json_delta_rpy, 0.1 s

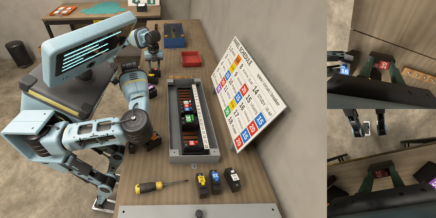R 307 95 921, 0 1 -100, -16 99 1, 43. L 346 446 922, -1 0 -100, 97 24 -1, 43. Base. Camera 564 -608 1565, -11 72 -68, 99 13 -2

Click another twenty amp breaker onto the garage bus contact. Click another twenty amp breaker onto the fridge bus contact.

{"right": {"position": {"x": 0.0, "y": 0.0, "z": 1.2}, "grip": 0.29}, "left": {"position": {"x": 0.1, "y": 0.0, "z": 0.7}, "grip": 0.29}}
